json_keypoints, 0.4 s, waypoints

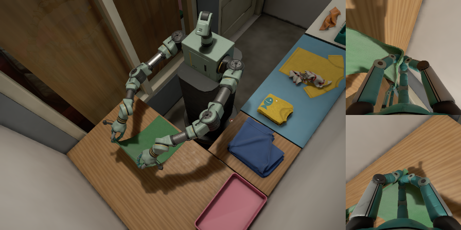R 804 -138 1013, 74 -7 -67, -63 -44 -64, 2, tips 0 -10 147, -3 6 143, -10 1 149. L 806 117 1011, 66 -34 -67, 69 62 37, 0, tips 0 4 148, 10 -7 148, -6 -3 147. Base. Camera 764 607 2204, -24 -41 -88, -67 73 -16
{"right": {"points": [715.5, -128.9, 1093.5, 811.0, -133.0, 1020.2, 797.5, -142.4, 1006.3], "thumb": [0.0, -9.6, 147.1], "index": [-3.3, 6.3, 143.0], "middle": [-9.6, 1.2, 148.6]}, "left": {"points": [726.6, 156.9, 1091.5, 812.8, 122.8, 1014.6, 799.0, 110.4, 1007.2], "thumb": [0.0, 4.4, 148.0], "index": [10.3, -7.3, 148.4], "middle": [-6.4, -2.6, 147.4]}, "base": [0.0, 0.0, 0.000]}

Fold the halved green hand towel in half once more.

{"right": {"points": [704.6, -127.0, 1108.0, 811.7, -123.0, 1046.6, 775.0, -148.6, 1008.8], "thumb": [0.0, 19.7, 127.0], "index": [-25.3, -14.5, 119.0], "middle": [28.7, -16.4, 114.6]}, "left": {"points": [711.8, 159.2, 1107.0, 812.8, 138.5, 1038.0, 769.2, 99.4, 1014.7], "thumb": [0.0, -26.7, 125.3], "index": [-26.4, 14.8, 115.3], "middle": [27.8, 16.4, 114.7]}, "base": [0.1, 0.0, 0.000]}
